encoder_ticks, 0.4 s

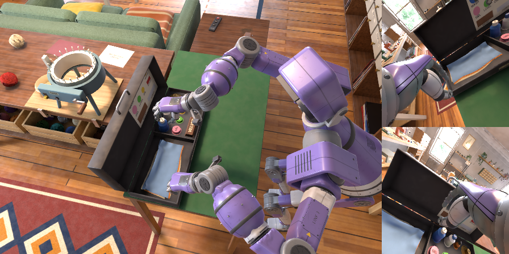R joints 144 12 -92 85 -126 80 -100, 659 46 229, 31 0 -95, 95 -6 31, 29, tips 15 25 124, 21 69 125, 4 69 125, -12 69 121. L joints -23 109 70 115 79 -64 44, 543 274 151, 1 -3 -100, -100 7 -1, 28, tips 15 -26 124, 21 -69 125, 4 -68 125, -13 -69 121. Torso joints 272. Base. Camera 415 606 1096, 13 -53 -84, -98 -18 -4
3684,2184,1007,3009,613,2963,907,29,15,25,124,21,69,125,4,69,125,-12,69,121,1784,3293,2841,3354,2948,1319,2548,28,15,-26,124,21,-69,125,4,-68,125,-13,-69,121,272,0,0,2048

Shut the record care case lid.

3709,2170,991,2916,532,2887,868,29,15,25,125,21,69,125,4,69,125,-12,69,121,1856,3152,2851,3441,3006,1251,2430,28,15,-25,124,21,-68,125,4,-68,125,-13,-69,121,272,0,0,2048
